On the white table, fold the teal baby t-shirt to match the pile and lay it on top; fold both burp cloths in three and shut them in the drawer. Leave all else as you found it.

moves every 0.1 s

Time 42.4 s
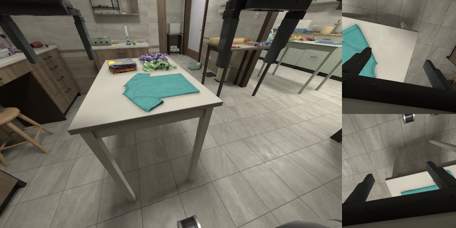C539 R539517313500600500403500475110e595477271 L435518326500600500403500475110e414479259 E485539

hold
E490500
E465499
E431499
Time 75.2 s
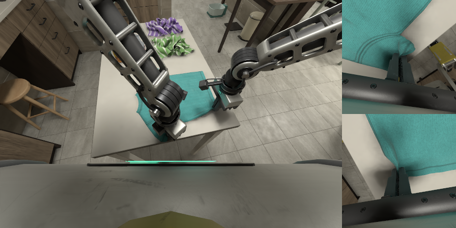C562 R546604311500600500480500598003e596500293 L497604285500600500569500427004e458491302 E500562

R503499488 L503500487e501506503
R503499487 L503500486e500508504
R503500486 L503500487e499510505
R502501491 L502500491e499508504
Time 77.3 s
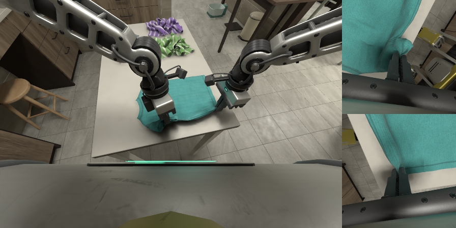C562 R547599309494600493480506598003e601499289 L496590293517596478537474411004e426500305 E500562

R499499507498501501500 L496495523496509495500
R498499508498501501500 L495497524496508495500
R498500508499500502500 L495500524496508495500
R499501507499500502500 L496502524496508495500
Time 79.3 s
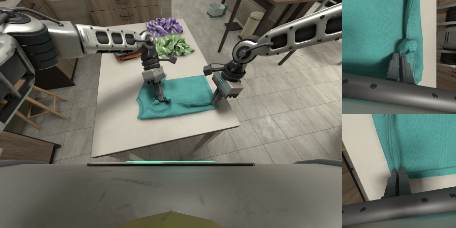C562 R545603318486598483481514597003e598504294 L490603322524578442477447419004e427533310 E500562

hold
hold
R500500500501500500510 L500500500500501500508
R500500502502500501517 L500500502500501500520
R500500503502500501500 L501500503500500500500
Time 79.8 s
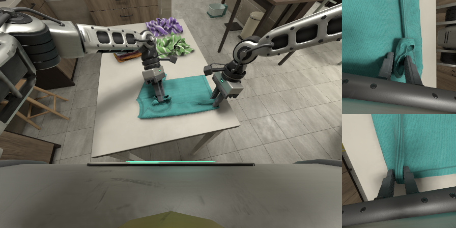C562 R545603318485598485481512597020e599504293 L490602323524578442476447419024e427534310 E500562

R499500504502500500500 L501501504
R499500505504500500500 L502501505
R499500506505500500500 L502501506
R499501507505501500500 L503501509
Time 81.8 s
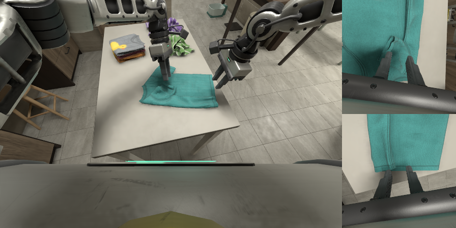C562 R545586331484598508481489598030e600494287 L496588341516590460474465410030e440523312 E500562

hold
hold
hold
L487504498506497503500
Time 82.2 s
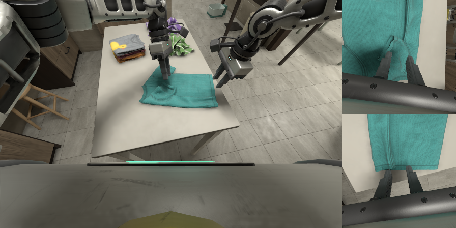C562 R545586331485599508481490598030e600494287 L496588341515591461475465410030e439522312 E500562

L473508496511495506500
L469509496513495506500
L472509496513495506497
L475509498513494507500
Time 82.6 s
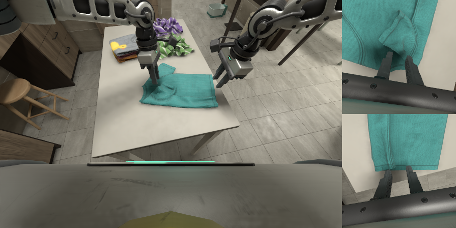C562 R545586331485599508481490598030e600494287 L484592339510597478484480403027e425516309 E500562

L477509499512494507500
L482509500512495507500
L488510500512495506500e497487496
L493511500507497503500e500492498
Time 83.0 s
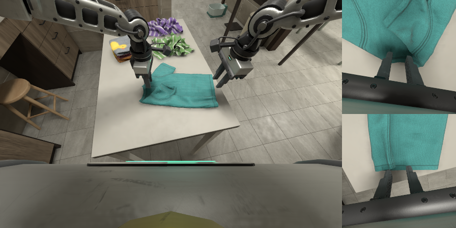C562 R545586331485599508481490598030e600494287 L476596339501600498493498400027e420510306 E500562

L495512500502499501500e499502500
L496514500
L497515499
L498514499
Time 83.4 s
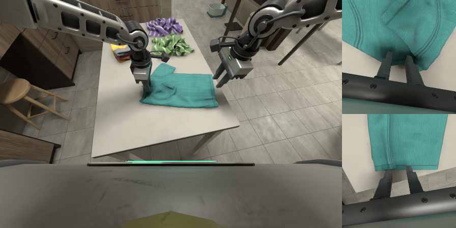C562 R545586331485599508481490598030e600494287 L474602339500600500494500400027e420512307 E500562

L499513499
L499510500
L499506500
L499503500
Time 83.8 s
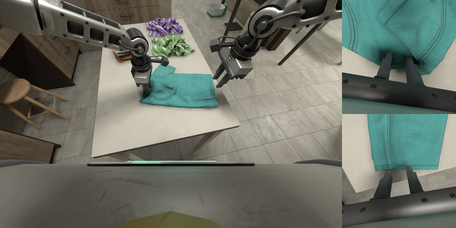C562 R545586331485599508481490598030e600494287 L474606339500600500494500400027e420514307 E500562

hold
L499502498500498500500
R500500500 L499501495500496500500
L498501490500495500500
L497501487500495500500
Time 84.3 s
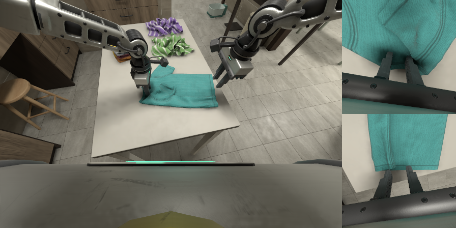C562 R545586331485599508481490598030e600494287 L473606337500600500499500400028e419514307 E500562

L496501484499496500500e492500497
L496501483499496500500e488505496
L496501482500495500500
L496501482500495501500
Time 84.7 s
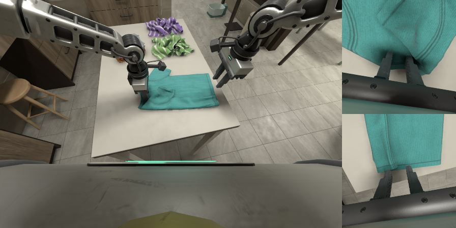C562 R545586331485599508481490598030e600494287 L472606331500600500505500400028e415514305 E500562

L496501484499496501500
L496501486499495500500
L497501489499495500500
L498501493499496500500
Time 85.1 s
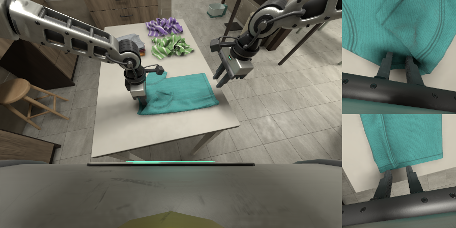C562 R545586331485599508481490598030e601494287 L470606324500600500513500401028e413513304 E500562

L499501496
L499500498500499500500
L500495499
L500489500
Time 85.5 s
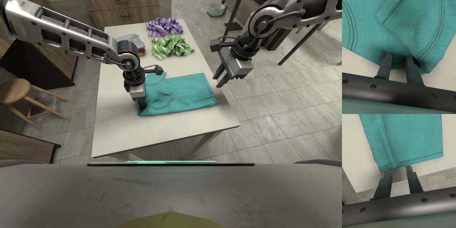C562 R545586331485599508481490598030e600494287 L470605323500600500515500401027e412512304 E500562

L500483500
L500480501500501500503
L501480503500505500503
L502482507500509500500
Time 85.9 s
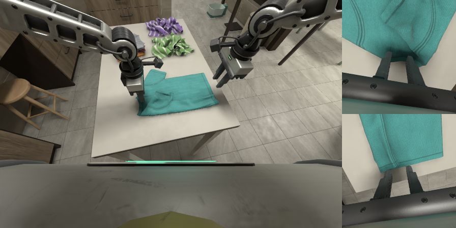C562 R545586331485599508481490598030e600494287 L470597324500600500512500401030e410508302 E500562

L503484512499510500500
L504484519500510500500
L505484525500511500500
L506484529500511500504
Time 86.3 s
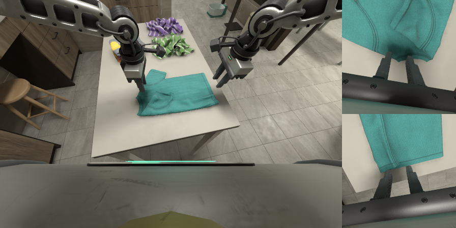C562 R545586331485599508481490598030e600494287 L472590332500600500496500400030e412507302 E500562

L508485534500511500500
L509485539500511500500
L510485542500511500500
L509487541501510500500e527503510
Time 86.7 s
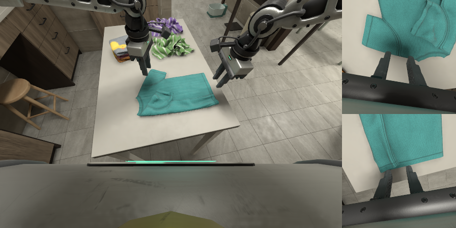C562 R545586331485599508481490598030e600494287 L476583348500600499479499402034e421508306 E500562

L505492526501506500500
L502498509
L500500501
hold
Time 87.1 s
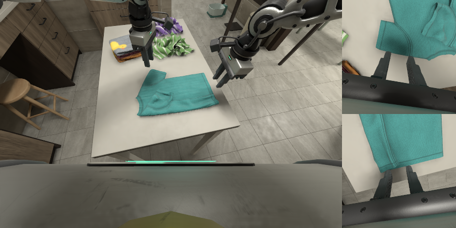C562 R545586331485599508481490598030e600494287 L477581355500600500474500404034e426509308 E500562

hold
R501500500
R504498501500501500500
R509496503501503500500
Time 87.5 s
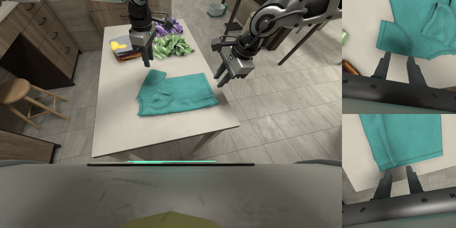C562 R547585331485598508483489598030e601494286 L477581355500600500474500403034e425509308 E500562

R514495504501504500500
R519494504501505500500
R523492505501507500500e509495487
R526490505501508500500e510494485
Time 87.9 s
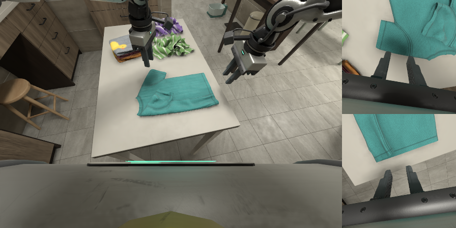C562 R555582333485598511492488599030e605493281 L477581355500600500474500403034e425509308 E500562

R529489505501509501500e513496482
R533489504501511502500e515498478
R534488502501512503500e516500476
R534488500501512504500e517502474
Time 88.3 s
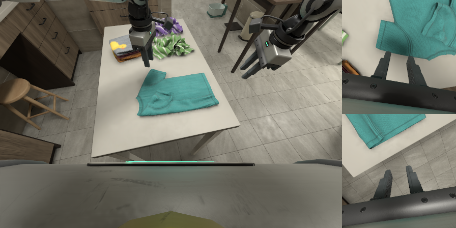C562 R570576335484597515509486599030e612492272 L477581355500600500474500403034e425509308 E500562

R535489498501512505500e518504472
R534491496501512506500e518507470
R531492494501512508500e517511470
R528495492501512510500e517515470
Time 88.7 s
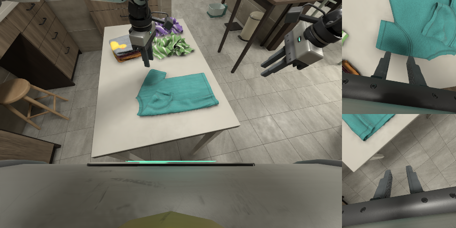C562 R584572332476595521529486595030e620495259 L477581355500600500474500403034e425509308 E500562

R524498491500512512500e516519471
R518501491500511513500e515524473
R511504491500509515500e513528476
R506507492500507516500
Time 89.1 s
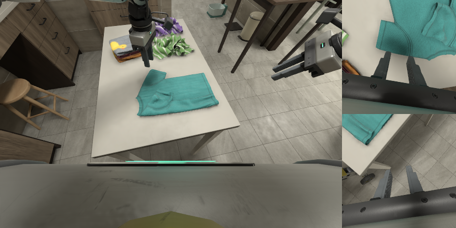C562 R591573328459587526545494589030e626506246 L477581355500600500474500403034e425509308 E500562

R501510495500506515500
R495512497500504515500e506536490
R491515499499502514500e504539495
R487517502499501512500e501539500 Le500501500
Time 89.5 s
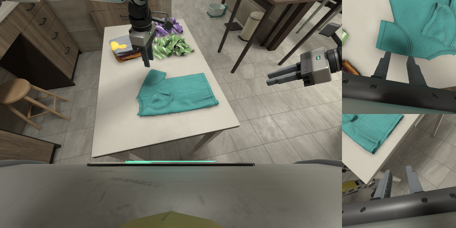C562 R589578327444578529550504587030e629522241 L477581355500600500474500403034e425509308 E500562

R484519504498500510500e499536504
R479518506498497509500e496535512
R476519508497495507500e494531517
R471519509497493505500e491530524
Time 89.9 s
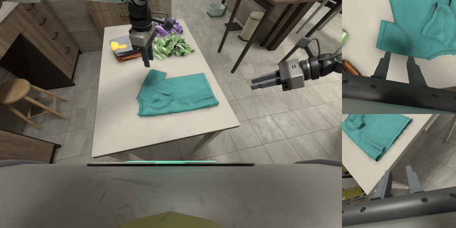C562 R580587330432570524545514588030e628538246 L477581355500600500474500403034e425509308 E500562

R467516511497492503500e489526528
R464513511498490501500e488518531
R462510512499489500500e486514533
R461507511499488498500e484510535
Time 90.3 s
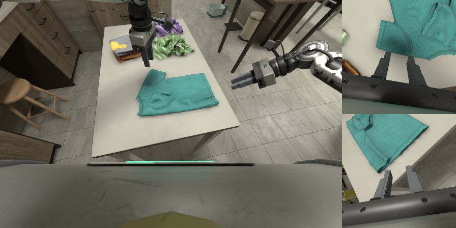C562 R562593336428569509529519594030e622547260 L477581355500600500474500403034e425509308 E500562

R462504511499487496500e483504536
R464502511500487494500e482498537
R467500510501487492500e480495537
R471498510501487491500e479492535
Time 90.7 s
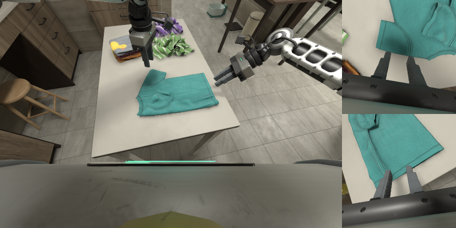C562 R547594340435576494511517598030e614547276 L477581355500600500474500403034e425509308 E500562

R475497510502487489500e479486533
R479495510503488488500e480481530
R483494510504489487500e481479526
R487493511504490487500e480479524
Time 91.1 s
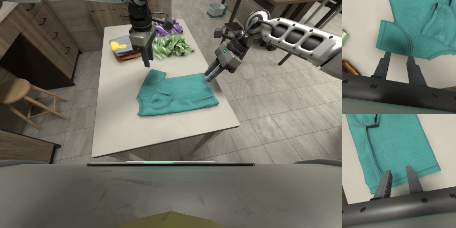C562 R539592344450586488497512599030e605540290 L477581355500600500474500403034e425509308 E500562

R491491512504492486500e480478521
R495490512505493486500e481475519
R497489512505493487500e481475517
R500488512505494487500e483476513
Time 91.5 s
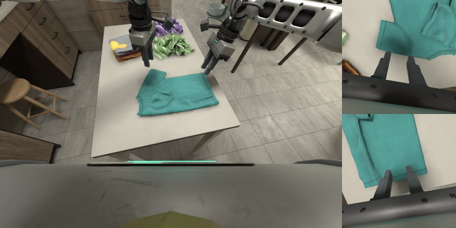C562 R536587350470595489487507599030e596529299 L477581355500600500474500403034e425509308 E500562

R502488511505496487500e484477510
R503488511505497488500e486482508
R503488510505497490500e488483506
R504489509504497491500e490484504
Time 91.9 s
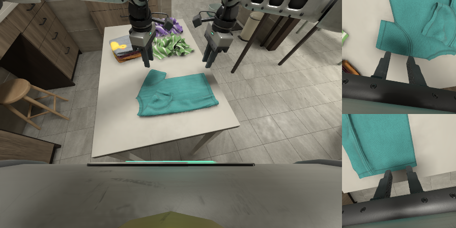C562 R537582355490599496482502598030e590521302 L477581355500600500474500403034e425509308 E500562

R504490508503498492500e489485504
R503492506503499494500
R502493505502499496500
R501495503502499497500
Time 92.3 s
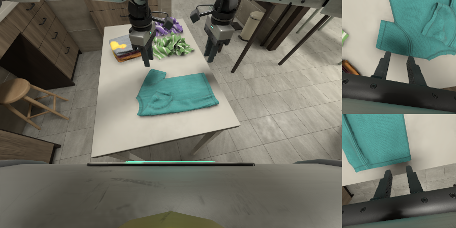C562 R539578358499600499480500598030e586515304 L477581355500600500474500403034e425509308 E500562

R501498502
hold
R500500500
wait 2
R499511503 L503509508500501500500
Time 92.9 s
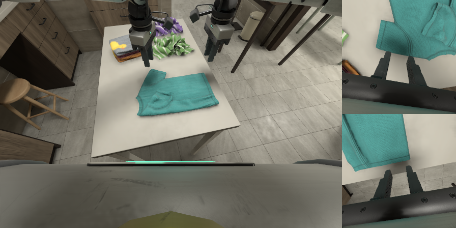C562 R539578358500600500480500598030e586515304 L477581355500600500474500403034e425509308 E500562

R498521507 L507518516500502500500
R498524509 L508521519500503500500
R497522508 L507519517500503500497
R497521506 L506518515500503500500
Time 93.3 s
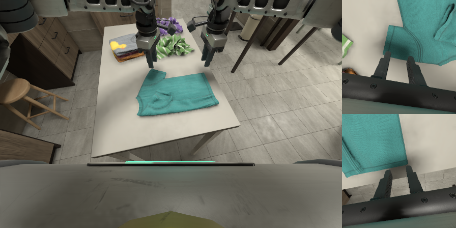C562 R538587361500600500480500598030e583520306 L480589362500600499470500405032e433516311 E500562

R498520506 L506518514
R499518506 L505516512501502500500
R499517505 L504515509501503500500
R498515503500500499500 L503513506500503500500
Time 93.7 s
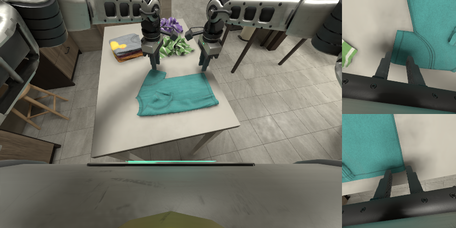C562 R537596364500600500480500598030e579525307 L482596367500600500466500406031e440523312 E500562

R499513501 L502513504500502500500
R500512501 L501512502
R500512500 L500511501
R500511500 L500511500
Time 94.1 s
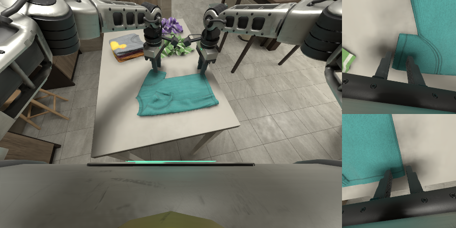C562 R537601364500600500480500598030e578528308 L483602369500600500465500406031e443527312 E500562

R500511500 L500511500
R500510500 L500509500
R500508500 L500508500
R500506500 L500506500
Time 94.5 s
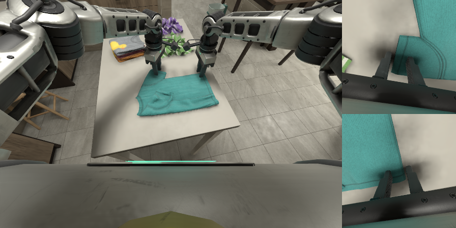C562 R537606364501600500480500598030e577530308 L483606369500600500465500406032e444530312 E500562

R500504500 L500504500
hold
hold
R500503500499500500495 L500504500500501500493
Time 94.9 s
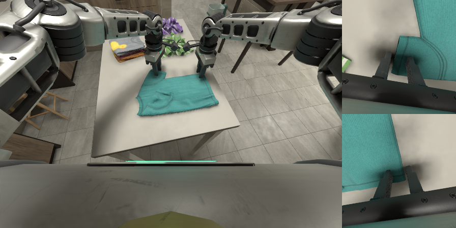C562 R537606364501600500480500598030e577531308 L483606369500600500465500406032e444530312 E500562

hold
R500502499 L499504500500500500500
hold
hold
hold
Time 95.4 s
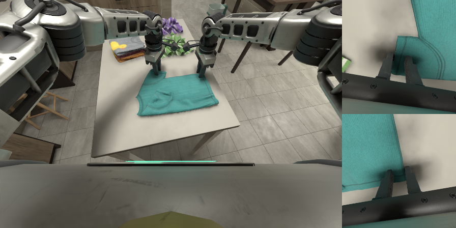C562 R537606364501600499480501598025e577531308 L483606369500600500464500407025e444530312 E500562

R501502500500500500494 L500504500500500500495
R501502499 L499504499
R501502498500500500495 L499504498500500500494
R501503497 L499504497
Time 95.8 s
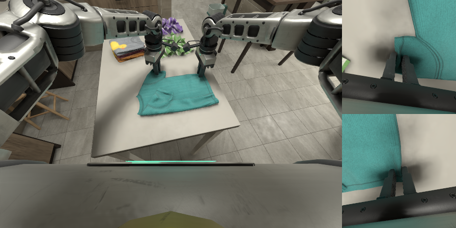C562 R537606364500600500480500598015e577530308 L483606368500600500464500407014e444530312 E500562

R501503497500500500496 L498504496500500500496
R501502496e503495499 L498504495
R501503496500500500497e503495499 L498504496500500500497
R501503496e503498499 L498504496
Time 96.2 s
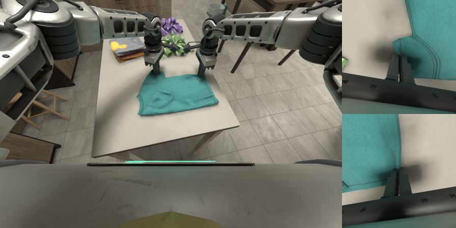C562 R537606362500600500479500598005e579529308 L482606367500600500464500407004e441529312 E500562

R501503497e503502499 L499504497
R501503498 L499504497
hold
hold
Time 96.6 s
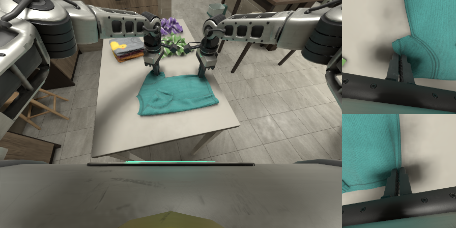C562 R537606362500600500479500598005e579529307 L482606366500600501464501407004e440528312 E500562

R501503498499501500495 L499504499499500500495
L499504498
hold
hold
